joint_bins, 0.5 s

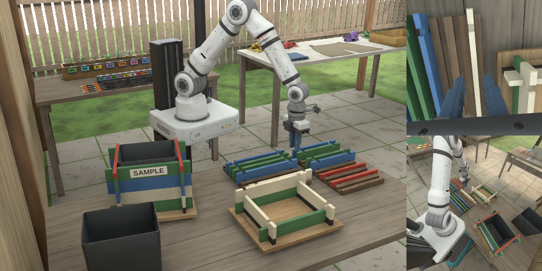R joints -23 34 112 0 34 -56, 516 195 190, 0 0 -100, 98 -18 0, 23. Torso joints 597. Base. Camera 1488 -856 880, -77 49 -41, 55 83 -3

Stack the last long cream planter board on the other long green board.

128 144 128 128 111 128 54 128 128 128 128
